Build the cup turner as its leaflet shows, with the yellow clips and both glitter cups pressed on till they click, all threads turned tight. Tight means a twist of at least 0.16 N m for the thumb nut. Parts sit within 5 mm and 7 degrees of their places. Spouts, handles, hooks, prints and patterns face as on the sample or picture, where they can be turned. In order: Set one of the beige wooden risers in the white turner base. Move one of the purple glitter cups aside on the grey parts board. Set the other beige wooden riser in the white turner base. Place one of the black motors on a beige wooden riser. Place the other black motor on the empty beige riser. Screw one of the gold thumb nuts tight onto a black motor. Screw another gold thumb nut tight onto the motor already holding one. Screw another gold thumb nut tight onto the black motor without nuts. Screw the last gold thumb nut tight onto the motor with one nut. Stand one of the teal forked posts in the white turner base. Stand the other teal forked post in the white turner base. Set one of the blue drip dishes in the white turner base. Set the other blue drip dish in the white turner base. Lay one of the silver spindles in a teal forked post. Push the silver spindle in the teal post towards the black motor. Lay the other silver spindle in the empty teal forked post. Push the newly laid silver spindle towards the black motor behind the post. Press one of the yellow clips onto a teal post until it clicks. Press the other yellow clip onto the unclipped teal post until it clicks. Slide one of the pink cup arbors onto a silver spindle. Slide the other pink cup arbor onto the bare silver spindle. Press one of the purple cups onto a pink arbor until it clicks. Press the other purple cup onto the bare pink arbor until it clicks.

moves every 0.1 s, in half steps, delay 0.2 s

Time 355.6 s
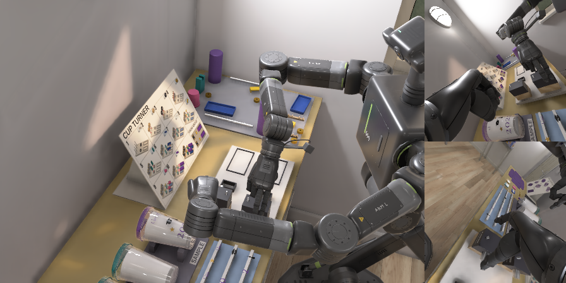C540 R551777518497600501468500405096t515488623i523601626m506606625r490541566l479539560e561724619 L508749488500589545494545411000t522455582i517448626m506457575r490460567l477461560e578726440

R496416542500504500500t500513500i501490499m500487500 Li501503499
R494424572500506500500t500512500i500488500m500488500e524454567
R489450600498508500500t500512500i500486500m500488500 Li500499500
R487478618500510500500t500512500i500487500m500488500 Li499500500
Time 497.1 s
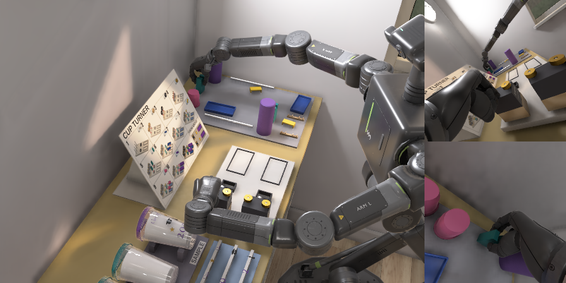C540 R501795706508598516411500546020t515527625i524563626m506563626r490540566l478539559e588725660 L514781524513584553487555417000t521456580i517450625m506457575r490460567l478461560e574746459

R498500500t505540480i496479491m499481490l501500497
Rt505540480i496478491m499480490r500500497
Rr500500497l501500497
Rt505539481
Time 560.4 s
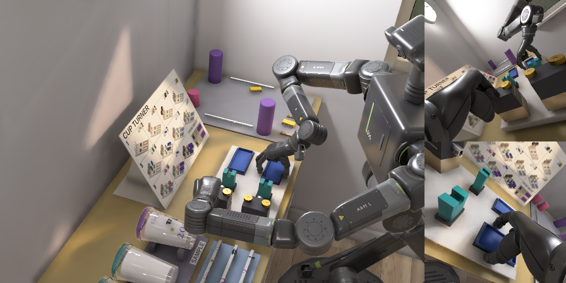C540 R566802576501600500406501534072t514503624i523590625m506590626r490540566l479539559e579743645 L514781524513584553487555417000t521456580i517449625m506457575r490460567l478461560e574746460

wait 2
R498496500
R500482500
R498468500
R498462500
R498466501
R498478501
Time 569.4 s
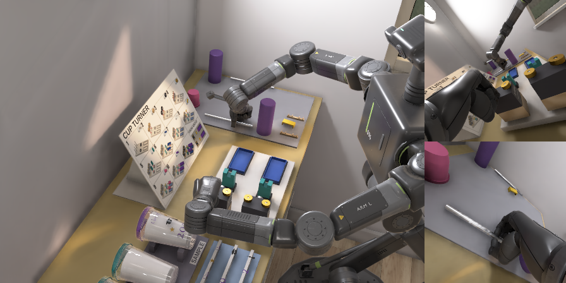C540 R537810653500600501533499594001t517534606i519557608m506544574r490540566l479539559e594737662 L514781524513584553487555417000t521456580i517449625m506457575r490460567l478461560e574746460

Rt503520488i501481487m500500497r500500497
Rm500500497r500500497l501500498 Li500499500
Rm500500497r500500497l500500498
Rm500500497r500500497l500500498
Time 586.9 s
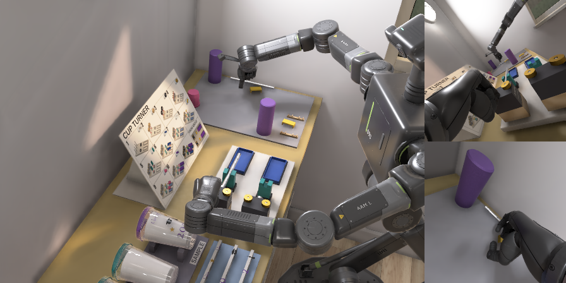C540 R545797708500600499519501598013t517527606i517567608m507544574r490540566l478539560e614721674 L514781525512584553487554417000t521456580i517450625m506457575r490460567l478461560e574746460

R511502533500514500500
hold
Li499497500
hold
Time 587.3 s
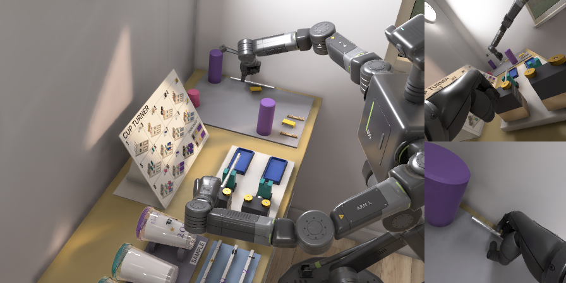C540 R549798720499600499533501594013t517527606i517567608m507544574r490540566l478539560e612722674 L514781525512584553487555417000t521456580i517450625m506457575r490460567l478461560e574746460

hold
R498498500
R498500501
R499512506502500499500e489498495
R502524511
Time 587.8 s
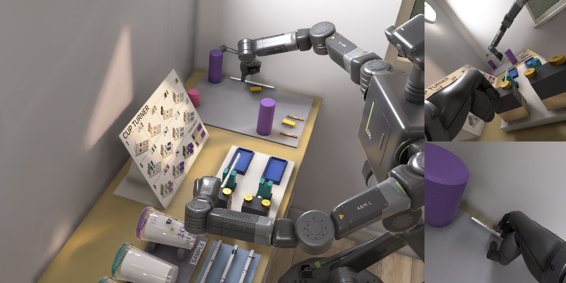C540 R549798720499600500533501594013t517527606i517567608m507544574r490540566l478539560e612722674 L514781524512584553487555417000t521456580i517449625m506457575r490460567l478461560e574746460

R503532513
R505532513500500498500
R506528512
R501522506
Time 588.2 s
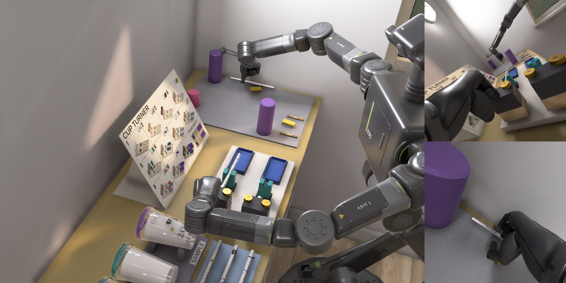C540 R550802722500600500533500594013t517527606i517567608m507544574r490540566l478539560e610723673 L514781524513584553487555417000t521456580i517449625m506457575r490460567l478461560e574745460

R500512502
hold
hold
hold
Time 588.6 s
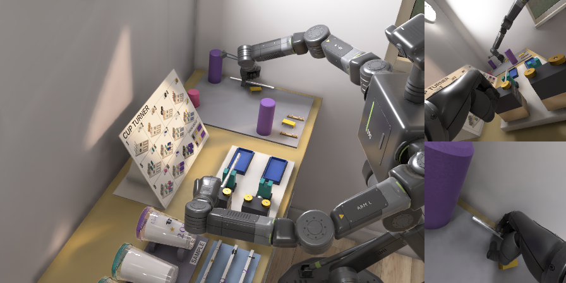C540 R550807724500600501533499594013t517527606i518566607m507544574r490540566l478539560e608725672 L514781524513584553487555417000t521456580i517449625m506457575r490460567l478461560e574745460

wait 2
Ri499501501
R499502498
R497502493
R496500489i499502501
R495500487
R493502486
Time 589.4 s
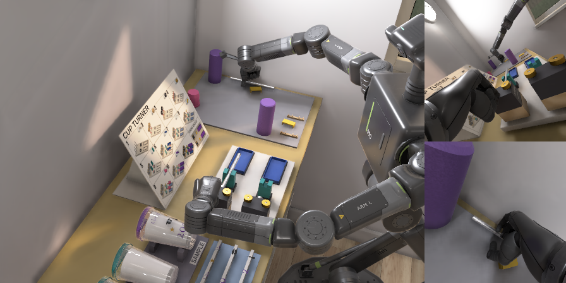C540 R550807723500600501533499594013t517527606i517566607m507544574r490540566l478539560e608725672 L514781524512584553487555417000t521456580i517449625m506457575r490460567l478461560e574745460

R493502484
R492500482 Li500498500
R492500482
R492500482 Li500499500
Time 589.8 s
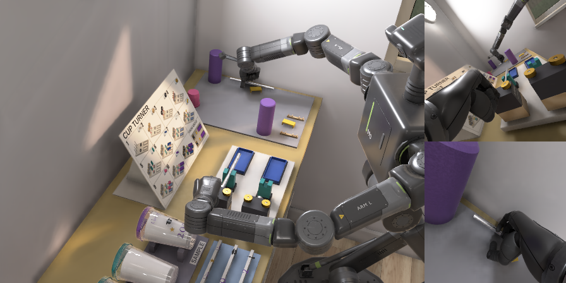C540 R549807721501600501533499594014t517527606i517568608m507544574r490540566l478539560e608725672 L514781524512584553487555417000t521456580i517449625m506457575r490460567l478461560e574745460

R492502482
R493500484
R493498484i500499500
R494498488
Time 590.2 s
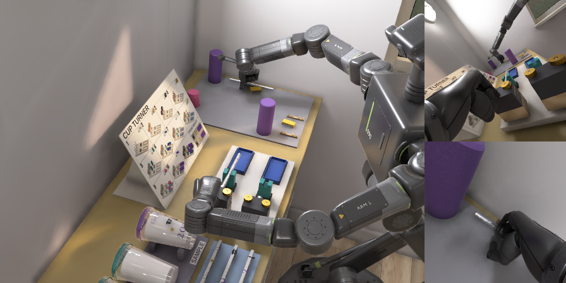C540 R548807718501600501533499594014t517527606i517568608m507544574r490540566l478539560e608724672 L514781525513584553487555417000t521456580i517450625m506457575r490460567l478461560e574745460

R496498493i500499499 Li499498500
hold
R499498498
hold
R498498500t500503500i500497500
R502492509t500503499i500497499
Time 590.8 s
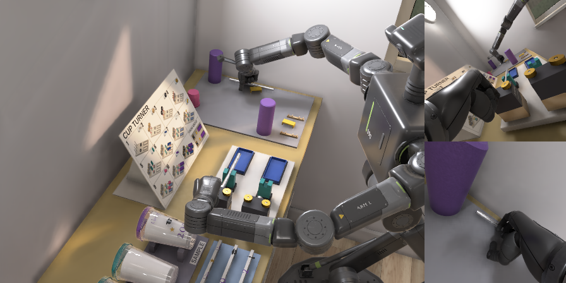C540 R548807716501600501533499594014t517526606i517567608m507544574r490540566l478539560e608724672 L514781525513584553487555417000t521456580i517450625m506457575r490460567l478461560e574745460

R506484518t501509497i502491497m500500498r500501498l501501498
R513486532t500500499i500499500m499500500r500501500l501500500 Li499498500
R516492539498500501500t500506498i501494498m500500499r500500499l501500499
R512506536t500497502i499503502m500500502r500500501l500500501
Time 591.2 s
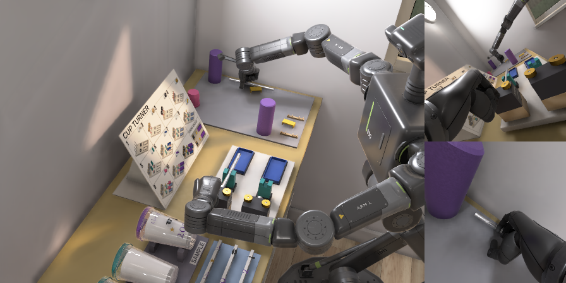C540 R549805718501600501533499594006t518532605i518562606m507544573r490540565l479539559e608724672 L514781524513584553487555417000t521456580i517450625m506457575r490460567l478461560e574745460

R509514525m500500501
R504522511r500500501
R501524504
R499518498
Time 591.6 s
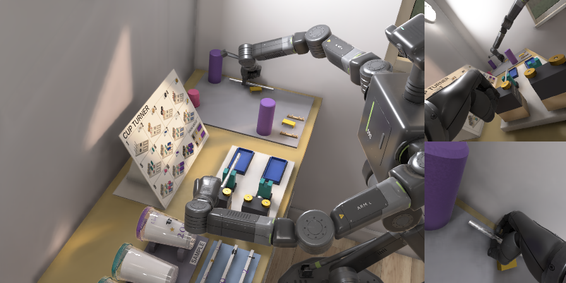C540 R551807724500600499533501594008t518531606i518563608m506544574r490540565l479539559e609725672 L514781524512584553487555417000t521456580i517449625m506457575r490460567l478461560e574745460

R499508498 Li499498500
hold
hold
Li499498500
hold
Rt500505500i501495500
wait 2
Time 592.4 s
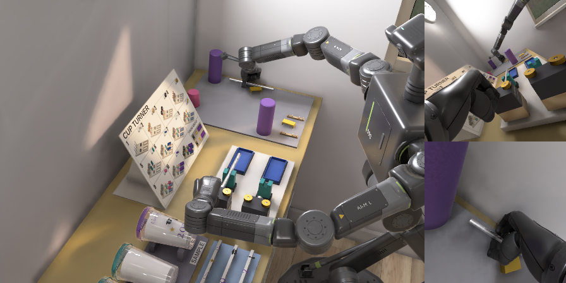C540 R551809725500600500533501594009t518530606i518564607m506544574r490540566l479539559e608726671 L514781524512584553487555417000t521456580i517449625m506457575r490460567l478461560e574745460

Ri500495500
hold
Rt500498500i499500500 Li499497500
R499502498t500506496i501493496m500500499r500500499l500500499
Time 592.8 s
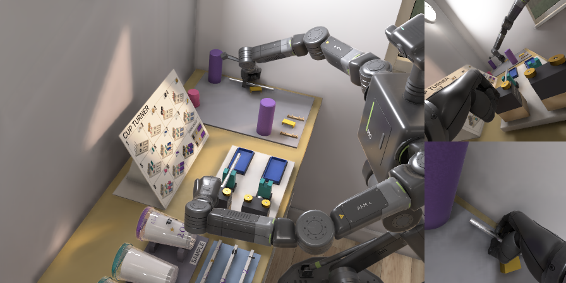C540 R551809725500600500533500594002t518534607i518559608m506544574r490540566l479539559e608726671 L514781524512584553487555417000t521456580i517449625m506457575r490460567l478461560e574745460

Rt502515491i503486491m500500497r500500497l500500497
Rt502520487i504481487l501500497
Rm500500497r500500497
Rt502519489i504481488m500500497r500500497l501501498
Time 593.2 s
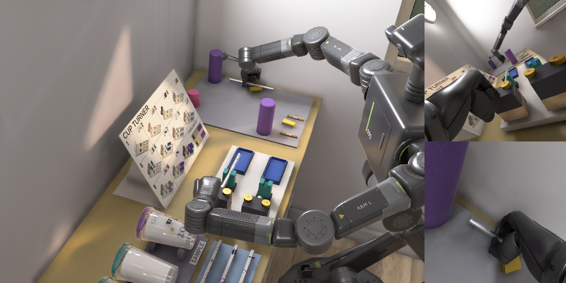C540 R551810725500600499533501594000t518536605i519557606m506543572r490540564l478539558e608726671 L514781524512584553487555417000t521456580i517449625m506457575r490460567l478461560e574745460

Rm500500497l501501498
Rt503518490m500500497r500500497l500500498
R498502500i504480487m500500497r500500497l500500498
Li500498500
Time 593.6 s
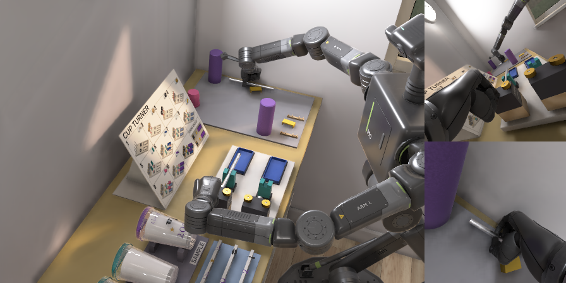C540 R551810725500600500533501594000t518537605i519557607m506544569r490540561l479540555e608726671 L514781524512584553487555417000t521456580i517449625m506457575r490460567l478461560e574745460

Rm500500497r500501497l500501498
hold
R499502498500500498500
Rm500501498r500501499l500501499
hold
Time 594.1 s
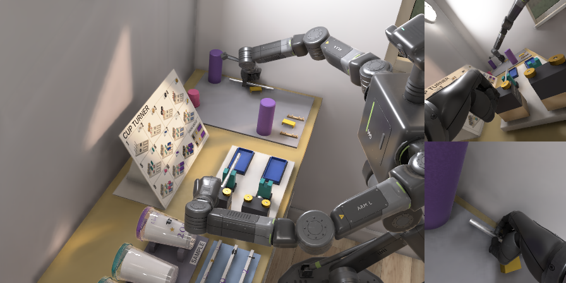C540 R551810725500600500533500594000t518537605i519557607m506544564r490541557l478541552e608726671 L514781524512584553487555417000t521456580i517449625m506457575r490460567l478461560e574745460

R498496500500500500500 Li499499500
R499486498r499501499
R499470498
R500452492
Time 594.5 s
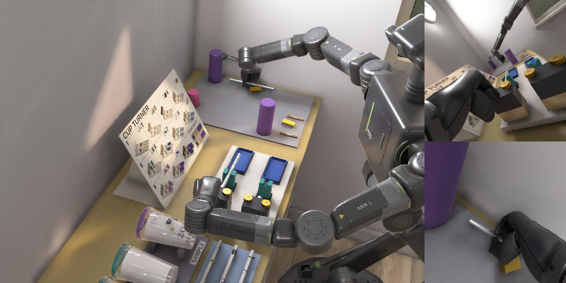C540 R551809725500600500533500594000t518537605i519557607m506545563r490542556l478542551e607726671 L514781524512584553487555417000t521456580i517449625m506457575r490460567l478461560e574745460

R500438484500498500500
R498430463500488500500
R498426446500478500500
R497442442500468498500 Li499498500
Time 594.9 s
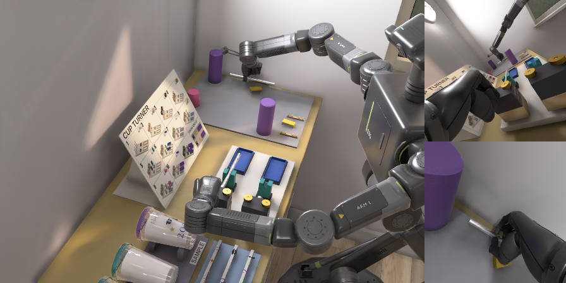C540 R551801723500600500533500595000t518537605i519557607m506545563r490542556l478542551e611723673 L514781525513584553487555417000t521456580i517450625m506457575r490460567l478461560e574745460

R494462447500462498500
R490478453499458498500i504480485r500501500
R490480455498456500500
R490480455498456500500
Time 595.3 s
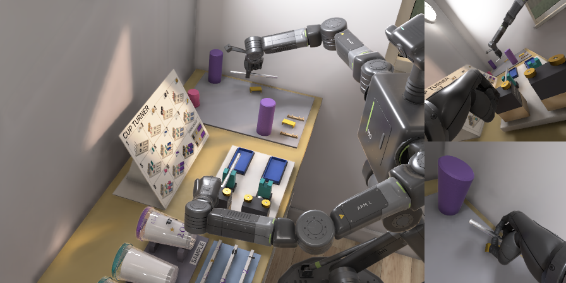C540 R551791713500600501512499599000t518537605i519557607m506545563r490542556l478542551e622719677 L515781524512584553487555417000t521456580i517449625m506457575r490460567l478461560e574745460

R491480459500458500500
R492486472500472500500
hold
R499498498500498500500
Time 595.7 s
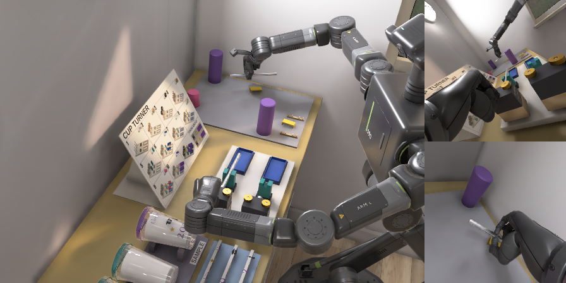C540 R549787705500600500483500599000t518537605i519557607m506545563r490543556l478542551e629717678 L515781524512584553487555417000t521456580i517449625m506457575r490460567l478461560e574745460

hold
hold
R494490480500484500500
R492482463498468500500 Li499498500
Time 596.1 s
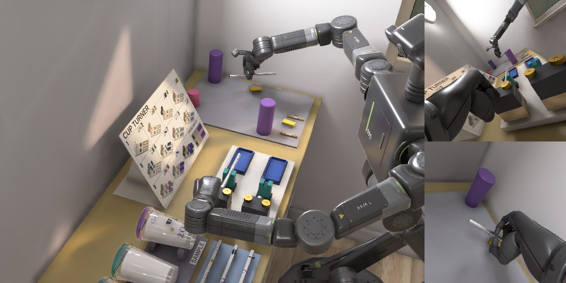C540 R549787704500600500481500598000t518537605i519557607m506545563r490543556l478542551e630717678 L515781524512584553487555417000t521456580i517449625m506457575r490460567l478461560e574745460

R488478452500456500500
R490478455500456500500
R490480455500456500500
R490480455498456500500
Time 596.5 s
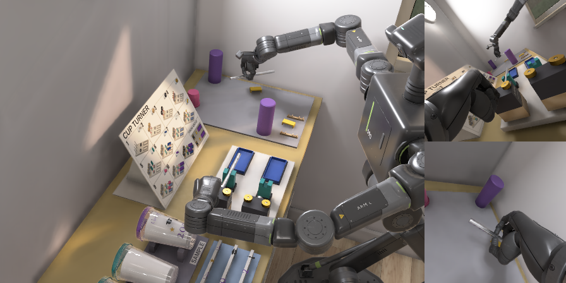C540 R548784698500600500461500592000t518537605i519557607m506545563r490543556l478542551e634716678 L515781524512584553487555417000t521456580i517449625m506457575r490460567l478461560e574745460

R490482455500456500500
R490480455500456500500
R490482455500456500500
R490482455498456500500e518502502
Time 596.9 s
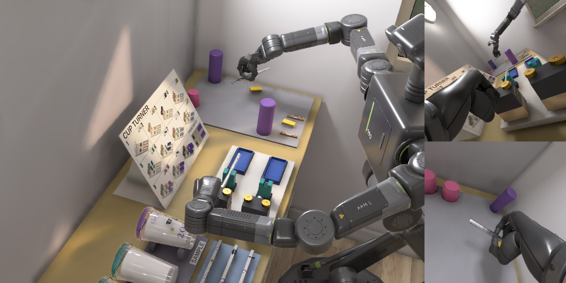C540 R547780690500600500436500577000t518537605i519557607m506545563r490543556l478542551e639715679 L515781524512584553487555417000t521456580i517449625m506457575r490460567l478461560e574745460

R490484455500456500500e516506500
R490484455500458500500
R490486453500458500500
R490486453500458500500
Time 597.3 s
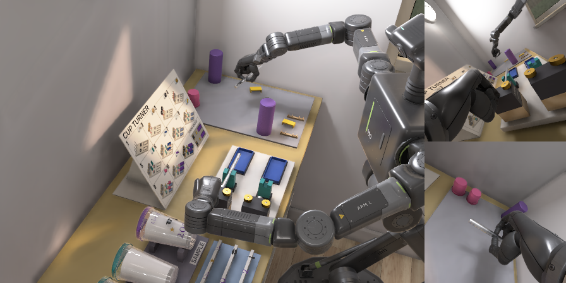C540 R545777681500600500417500556000t518537605i519557607m506545563r490543556l478542551e642715679 L515781524512584553487555417000t521456580i517449625m506457575r490460567l478461560e574745460

R490486453500456500500
R490486455500456500500
R490486453498456500500t503518490i505480484
R490486453500456500500 Li500498500
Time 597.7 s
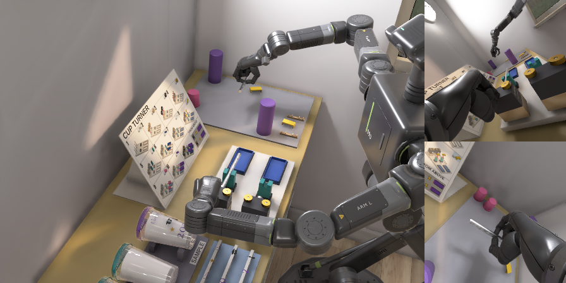C540 R544775672500600500405500530000t518537605i519557607m506545563r490543556l478542551e644715679 L515781524512584553487554417000t521456580i517449625m506457575r490460567l478461560e574746460

R490486453500456500500
R488486452500456500500
R490488453500456498500
R493488451500456498500
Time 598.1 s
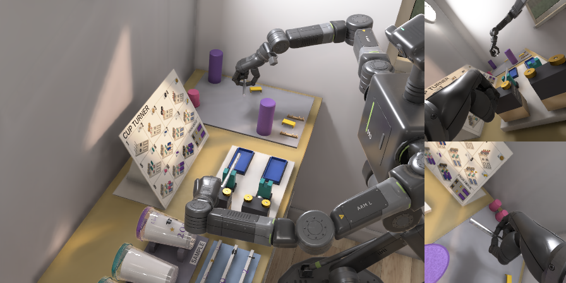C540 R543772664500600500400500501000t518537605i519557607m506545563r490543556l478542551e643715679 L515781524512584553487554417000t521456580i517449625m506457575r490460567l478461560e574746460

R495488452500456500500 Li499497500
R495490450500456500500
R498492448500456500500
R500494447500456500500
